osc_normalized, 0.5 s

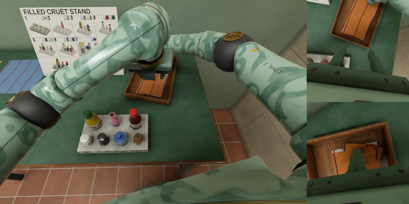R 716 -225 828, 45 -24 -86, -46 -89 1, 0. L 460 -96 1010, 40 -15 -91, -34 -94 1, 56. Base. Head -15 56. Camera 148 -18 1327, 54 -14 -83, -26 -97 0

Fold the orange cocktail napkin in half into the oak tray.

[0.025, 0.068, 0.000, 0.000, 0.000, 0.000, 1.00, 0.000, 0.000, 0.000, 0.000, 0.000, 0.000, -0.02, 0.000, 0.000, 0.000, 0.000, 0.000]
